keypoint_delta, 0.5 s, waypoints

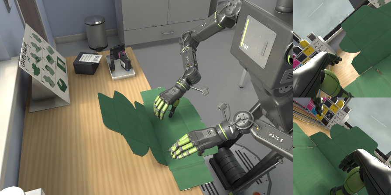R 67 794 770, -36 89 -29, -66 -46 -60, 52, tips 17 -1 125, 21 66 125, 4 66 126, -12 67 122, -28 68 109. L 135 739 536, -41 91 -8, 89 42 17, 96, tips 15 12 123, 21 -106 124, 4 -106 125, -12 -107 121, -28 -105 102. Base. Camera 1641, -1 66 75, 100 1 0

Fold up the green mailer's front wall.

R458483477531497516602542519t498527500r500499500l500500500 L603530551415487484458423491t500500500i500500500m500501500r500500500l500500500 B500500500
